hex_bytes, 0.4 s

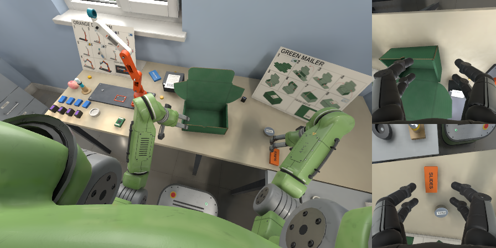R 441 636 225, -2 100 1, -95 -2 31, 70, tips 18 -43 147, 18 43 147, -18 43 146, -18 -43 146. L -45 586 344, 30 89 34, -93 19 32, 83, tips 18 49 147, 18 -49 147, -18 -49 147, -18 49 147. Base. Camera 726, 0 87 49, 100 0 0

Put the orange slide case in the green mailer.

8167B3A31804807800711800800800800800800800800800800800800800800800800800800569800800800800800800800800800800800800800800800
